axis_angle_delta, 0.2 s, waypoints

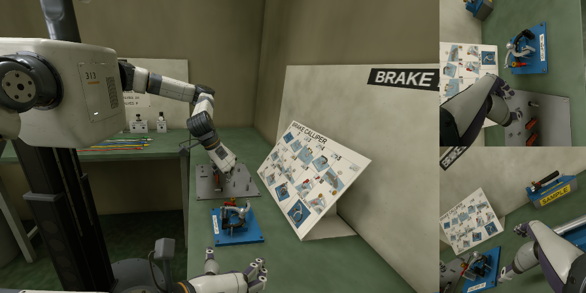R 538 -264 84, 18 91 -37, 98 -20 0, 96, tips 15 -12 123, 21 106 124, 4 106 125, -13 107 122, -28 104 102. L 489 66 95, 0 49 -87, -79 53 30, 25, tips 15 -19 125, 15 -74 126, 6 -44 74, -10 -40 66, -21 -39 60. Base. Camera 520 -575 474, -6 93 -37, 100 8 2

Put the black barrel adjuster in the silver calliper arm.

right position: 0.0 0.0 0.0; index: 0.0 0.0 0.0; ring: 0.0 0.0 0.0
left position: -0.6 1.1 -0.7; rotation: 0.09 -0.24 0.97 18.1; gripper: 2.5; thumb: 0.0 0.0 0.0; index: 0.0 0.0 0.0; middle: 0.0 0.0 0.1; ring: 0.0 0.0 0.0; little: 0.0 0.0 0.1
base: 0.0 0.0 0.0
